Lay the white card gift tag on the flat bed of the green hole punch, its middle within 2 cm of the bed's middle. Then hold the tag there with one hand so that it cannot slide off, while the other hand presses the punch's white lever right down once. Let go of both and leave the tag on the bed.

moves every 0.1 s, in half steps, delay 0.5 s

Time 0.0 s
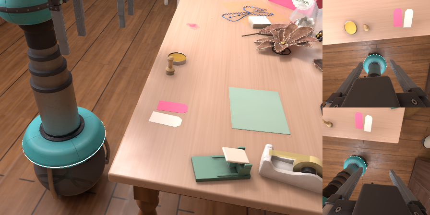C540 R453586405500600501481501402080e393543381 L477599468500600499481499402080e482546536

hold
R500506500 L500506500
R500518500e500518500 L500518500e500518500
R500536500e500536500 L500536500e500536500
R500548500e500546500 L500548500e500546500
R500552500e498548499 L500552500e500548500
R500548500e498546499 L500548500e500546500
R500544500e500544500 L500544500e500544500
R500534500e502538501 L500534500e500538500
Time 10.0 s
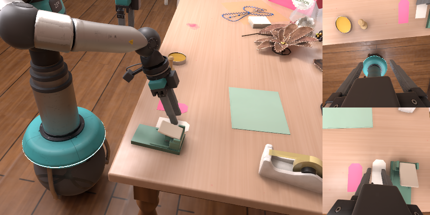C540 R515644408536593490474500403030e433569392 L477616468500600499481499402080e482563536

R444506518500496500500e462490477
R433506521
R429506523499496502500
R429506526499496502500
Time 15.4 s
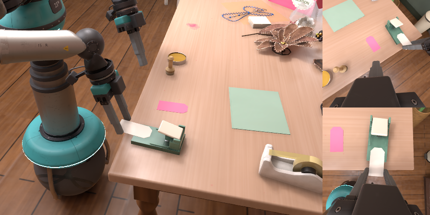C540 R479642398529595492472500404044e399572380 L491622441532586461435490425000e482570532

L515504468489516485500
L510502479492510491500
L506502490495506493500
L502500494
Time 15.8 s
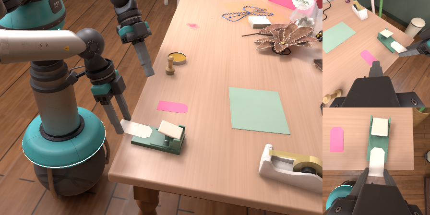C540 R479642398529595492472500404044e399573380 L497625430537573443419495441000e482577531

hold
hold
hold
R513506498498500499500
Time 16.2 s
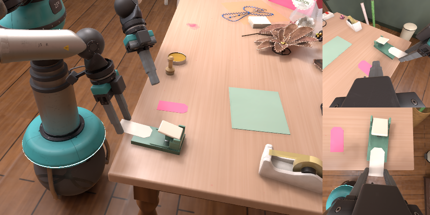C540 R479642398529595492472500404044e399572380 L500626423537565434413500451000e482579530

R524510494
R531510492498502499500
R533506492
R533502492
R532500491
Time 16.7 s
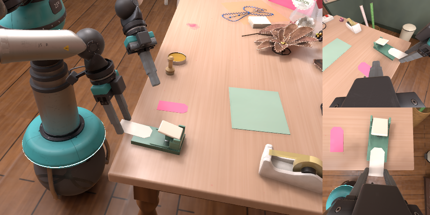C540 R479642398529595492472500404044e400572380 L500625423538564433413500451000e482579530

R531498492
R527498494
R517500496
R507500498
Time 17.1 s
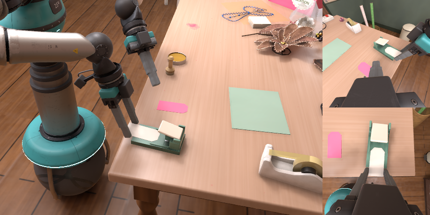C540 R485643396530595491471500404044e405571381 L500625423538564433413500451000e482579530

R501500498
hold
hold
R500500500500500500510
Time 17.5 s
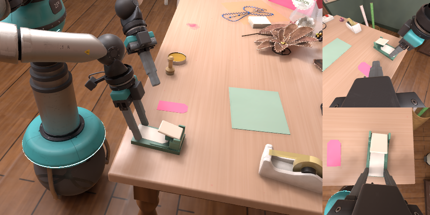C540 R491643395530595490471499404044e411570382 L500625423538564433413500451000e482579530

R500500500500500500509
hold
hold
hold
R500492500
